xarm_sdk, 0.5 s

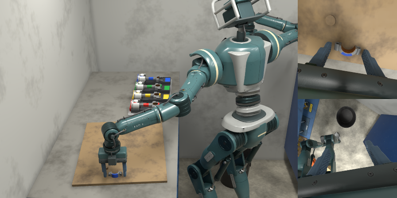R 292 -370 183, 0 -1 -100, 0 -100 1, 80. L -42 782 28, 0 0 -100, -57 -82 0, 71. Base. Camera -1112 1315 1025, 73 -49 -48, -58 -82 -4
right.set_servo_cartesian([292.5, -369.7, 183.1, 179.7, -0.1, -0.1])
right.set_gripper_position(619)
left.set_servo_cartesian([-41.9, 782.2, 28.4, 179.8, 0.0, -34.8])
left.set_gripper_position(545)
base.move(0.0, 0.0, 0.0)

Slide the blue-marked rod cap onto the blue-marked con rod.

left.set_servo_cartesian([-42.0, 782.1, 33.8, 179.9, 0.0, -34.8])
left.set_gripper_position(358)
base.move(0.1, 0.0, 0.0)
